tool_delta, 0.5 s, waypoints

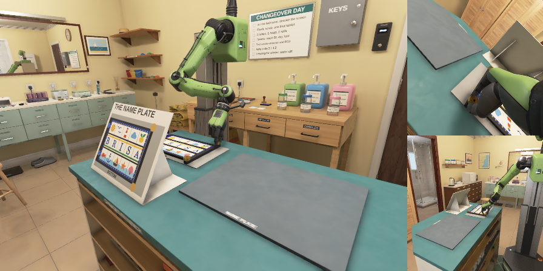R 54 330 907, -8 100 4, -47 0 -88, 10, tips 17 29 124, 16 65 126, 7 44 65, -10 42 57. Base. Camera 367, -1 32 95, 100 3 0

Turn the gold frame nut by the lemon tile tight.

R497498501506493569490t499511497i502485496m500501497r500501499 B500500500
